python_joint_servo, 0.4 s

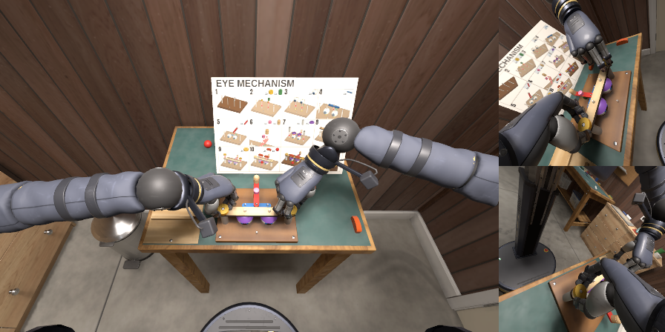R joints 66 46 -81 108 106 -71 -68, 389 -110 952, 0 -1 -100, -54 84 0, 20, tips 13 29 124, 23 63 126, 5 66 125, -9 40 59, -21 40 54. L joints 59 48 -83 133 39 -64 44, 390 69 953, 0 1 -100, -71 70 1, 20, tips 17 -30 124, 23 -65 125, 5 -64 125, -10 -40 60, -21 -39 55. Torso joints 768. Base. Head 0 52. Camera 125 0 1472, 61 0 -79, 0 -100 0
right.servo_j([1.151, 0.807, -1.420, 1.883, 1.845, -1.237, -1.195])
right.gripper.move(0.020)
right.move_thumb(0.013, 0.029, 0.124)
right.move_index(0.023, 0.063, 0.126)
right.move_middle(0.005, 0.066, 0.125)
right.move_ring(-0.009, 0.040, 0.059)
right.move_little(-0.021, 0.040, 0.054)
left.servo_j([1.028, 0.841, -1.454, 2.319, 0.681, -1.110, 0.767])
left.gripper.move(0.020)
left.move_thumb(0.017, -0.030, 0.124)
left.move_index(0.023, -0.065, 0.125)
left.move_middle(0.005, -0.064, 0.125)
left.move_ring(-0.010, -0.040, 0.060)
left.move_little(-0.021, -0.039, 0.055)
torso.move(0.768)
base.move(0.000, 0.000, 0.000)
head.move(0.001, 0.909)

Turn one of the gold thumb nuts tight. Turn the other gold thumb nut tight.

right.servo_j([1.134, 0.850, -1.411, 1.931, 1.802, -1.151, -1.061])
right.gripper.move(0.006)
right.move_thumb(0.019, 0.048, 0.118)
right.move_index(0.022, 0.052, 0.122)
right.move_middle(0.006, 0.055, 0.121)
right.move_ring(-0.010, 0.041, 0.057)
right.move_little(-0.021, 0.041, 0.052)
left.servo_j([1.066, 0.866, -1.473, 2.285, 0.805, -1.002, 0.573])
left.gripper.move(0.005)
left.move_thumb(0.016, -0.055, 0.114)
left.move_index(0.022, -0.049, 0.121)
left.move_middle(0.005, -0.052, 0.120)
left.move_ring(-0.010, -0.041, 0.057)
left.move_little(-0.021, -0.040, 0.052)
head.move(0.000, 0.907)
